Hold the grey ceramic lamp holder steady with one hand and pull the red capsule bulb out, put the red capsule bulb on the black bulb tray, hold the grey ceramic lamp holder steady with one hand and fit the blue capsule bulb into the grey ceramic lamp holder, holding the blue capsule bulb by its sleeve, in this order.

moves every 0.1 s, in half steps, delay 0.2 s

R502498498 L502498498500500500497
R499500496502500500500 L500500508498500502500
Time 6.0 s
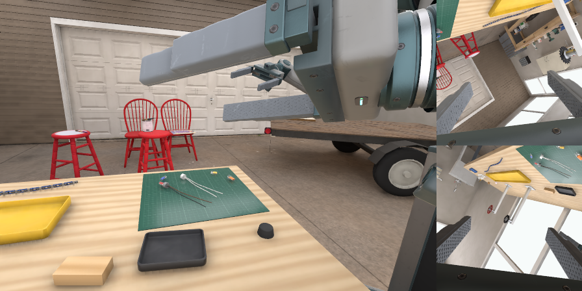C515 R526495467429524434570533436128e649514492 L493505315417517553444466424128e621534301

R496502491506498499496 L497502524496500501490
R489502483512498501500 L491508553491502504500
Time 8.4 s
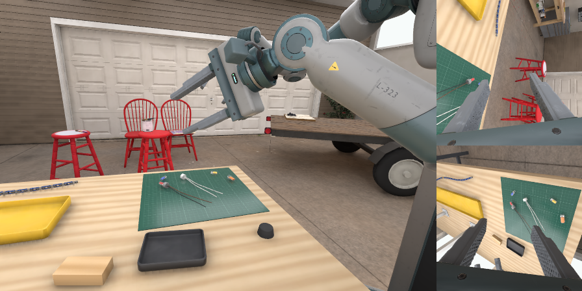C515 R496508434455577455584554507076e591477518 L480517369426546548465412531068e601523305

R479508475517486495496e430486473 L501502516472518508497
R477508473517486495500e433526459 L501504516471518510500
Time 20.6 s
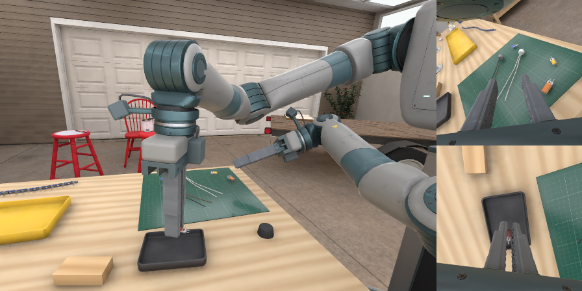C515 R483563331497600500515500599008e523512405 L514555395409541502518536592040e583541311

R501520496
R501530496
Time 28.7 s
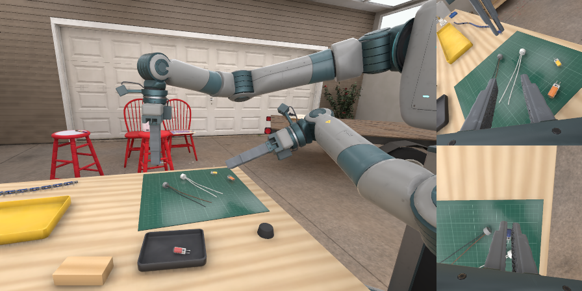C515 R456558401497600499490500600008e522499456 L508555393413549506524533591040e581539308

R497508493499552496500 L400496471516526461500e461434451
R497510495499552494500 L399502473516526463497e463434464
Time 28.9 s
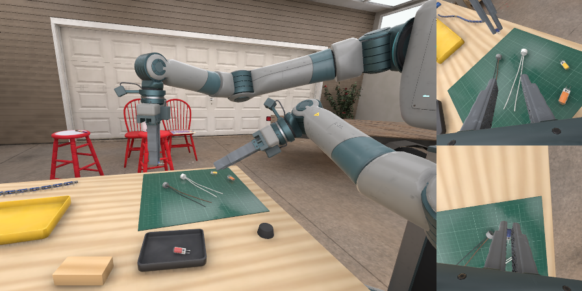C515 R455558400499600499504501600008e522499455 L500555391419558513533527591040e578535303

R497512495499552494500 L398506479518524465500
R499518496499550494500 L403514486517522469500
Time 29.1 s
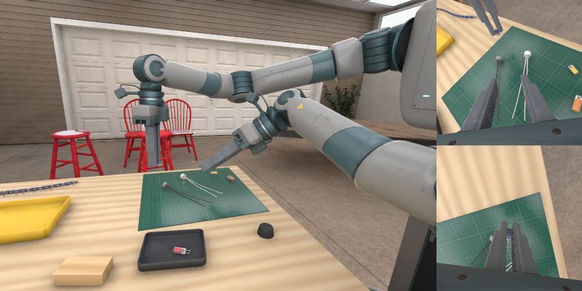C515 R455559400500600498519502598008e522500453 L492555388427566520542519589040e575530299

R501524496499546494500 L411526496516518475500
R501532496501540496500 L426532503510512484497
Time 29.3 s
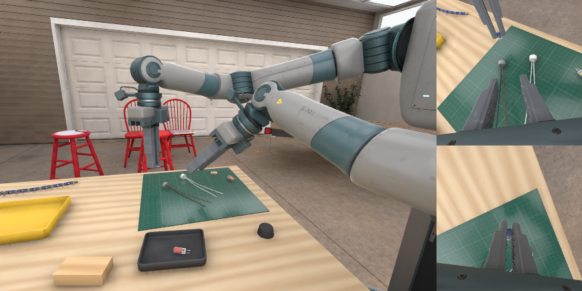C515 R454560399502600498533501594008e521500452 L483556386436572528549510586037e572525297

R503536496500532498500 L447536511506506491500
R503532496500522498500 L467530511
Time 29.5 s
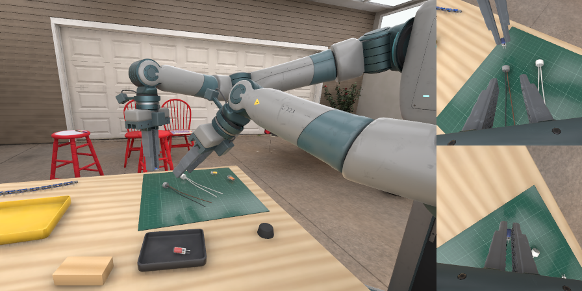C515 R454562399504600497545501589008e521501450 L476558386443575534554503584034e570520298

R505518497500512500500 L486520509
hold
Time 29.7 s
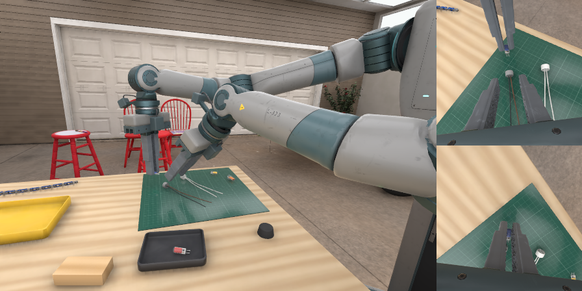C515 R454566399504600497553500585008e522503449 L471561387446576536555500583034e568518301

R504500499
hold
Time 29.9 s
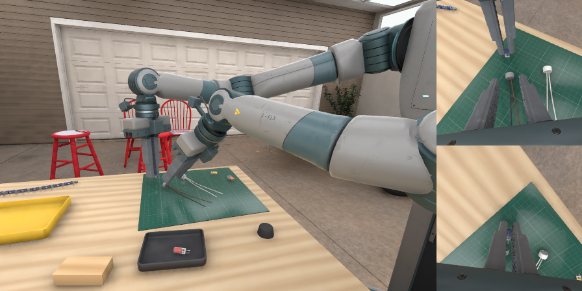C515 R454567399504600497556500583008e522504449 L470563388446576536555500583034e568518304

hold
hold
R504502499505500497500 L495506503500502500496
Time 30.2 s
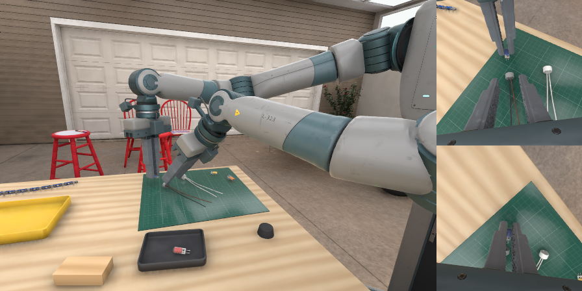C515 R454568399504600497556500583008e522504449 L470563388446576536555500583034e568519304

R505504497509500494500 L488516508500502500493
R507510495519500490500 L481526514
R508514493523500487500 L478530516500502502500
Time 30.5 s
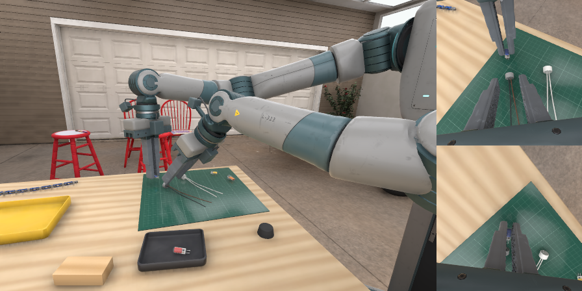C515 R454568399504600498556500583008e522504448 L470564388446576536556500583030e568519305

R509514494523500487500 L480528516
R509512496521500490500 L485522511
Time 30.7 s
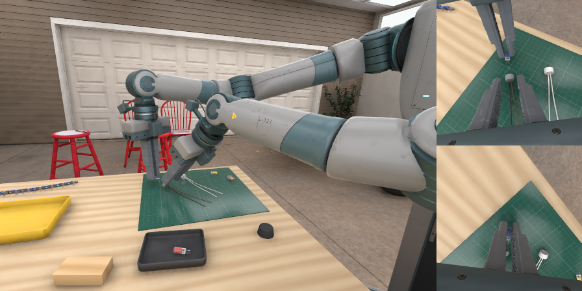C515 R454569399507600501556495583008e521504445 L468566389446576537556500583027e568518307

L492512507
R506500499507500497500 L497504504
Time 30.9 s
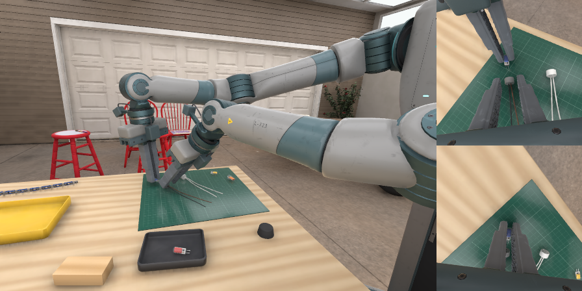C515 R455570398511599508555487582008e519503439 L466568391446576537557500582027e568518310

hold
hold
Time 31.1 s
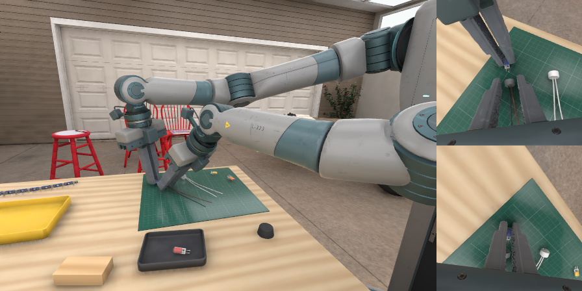C515 R455571398513598513555482582008e519502435 L465570391446575537557500582027e568518312

hold
L502496498500500500473
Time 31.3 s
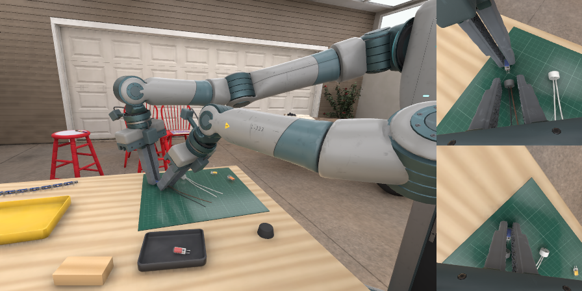C515 R455571398514598514555481581008e519502434 L465570392446575537557500582027e568518313

hold
hold
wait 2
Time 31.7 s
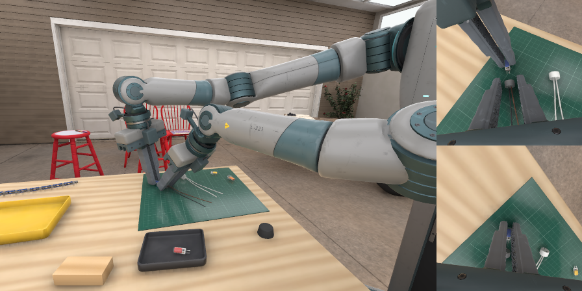C515 R455571398514598514555481581008e519502434 L464570392446575537557500582027e568518313

hold
hold
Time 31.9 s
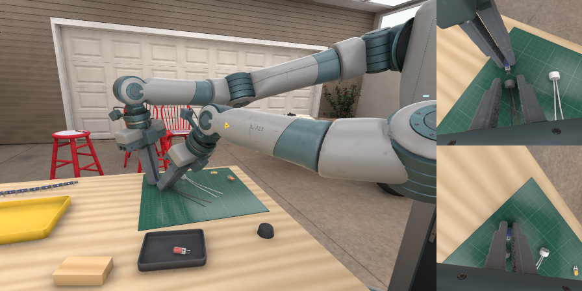C515 R455571398514598514555481581008e519502434 L464570392446575537557500582022e568518313

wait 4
R507496497498502500500
R511498494
R514498493496502501500
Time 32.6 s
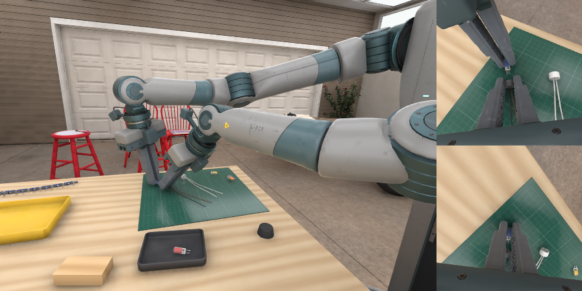C515 R455571398514598514555481581008e519502434 L464570392446575537557500582016e568518313

R514498491
R512496492
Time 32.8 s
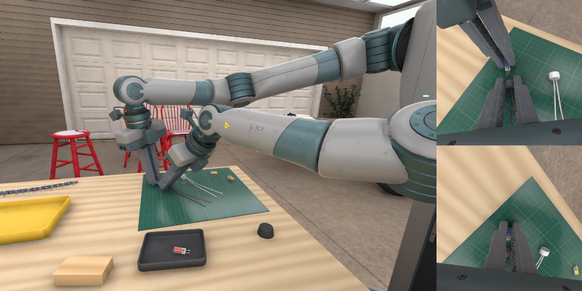C515 R456571398514598513555481581008e519503434 L464570392446575537557500582016e568518313

R512496492498500500500
hold
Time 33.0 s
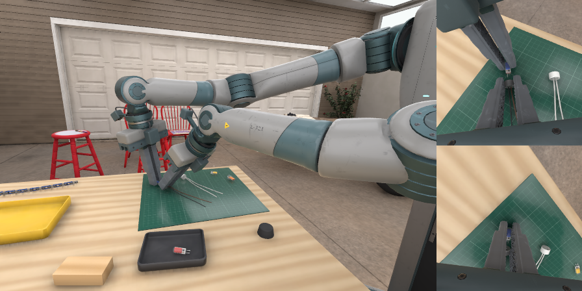C515 R457572397514598512556482581008e519503436 L464570392446575537557500582016e568518313

hold
hold
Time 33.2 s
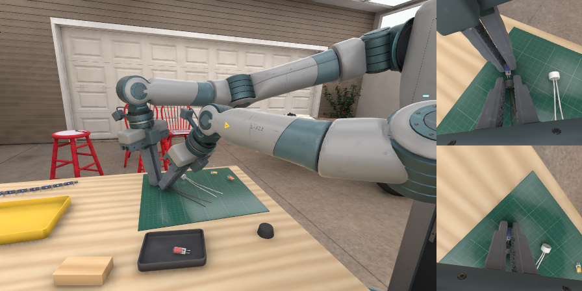C515 R457571396514598511556483581008e519504436 L464570392446575537557500582016e568518313

hold
R505496497
